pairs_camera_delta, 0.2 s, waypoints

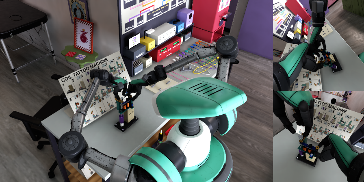R -27 37 1332, -30 89 35, -77 -44 47, 3, tips 15 34 124, 16 59 125, 6 45 63, -10 43 56, -22 42 51. L -79 23 1246, 4 75 67, -59 56 -59, 14, tips 15 -26 124, 15 -67 125, 6 -44 74, -10 -40 66, -22 -39 60. Base. Camera 1950, 0 -76 -65

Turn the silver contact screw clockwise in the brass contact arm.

R: position x=+0 y=+0 z=+0 rotation rx=+0.0 ry=-0.1 rz=-0.1 grip=-3 thumb thumb_x=+1 thumb_y=+18 thumb_z=-7 index index_x=+3 index_y=-20 index_z=-8 middle middle_x=+0 middle_y=+0 middle_z=+0 ring ring_x=+0 ring_y=+0 ring_z=+0 little little_x=+0 little_y=+0 little_z=+0 | L: position x=+0 y=+1 z=+1 rotation rx=+0.0 ry=-0.1 rz=+0.0 grip=+1 thumb thumb_x=+0 thumb_y=+0 thumb_z=+0 index index_x=+0 index_y=+0 index_z=+0 middle middle_x=+0 middle_y=+0 middle_z=+0 ring ring_x=+0 ring_y=+0 ring_z=+0 little little_x=+0 little_y=+0 little_z=+0 | base forward=+0 left=+0 turn_left=+0.0
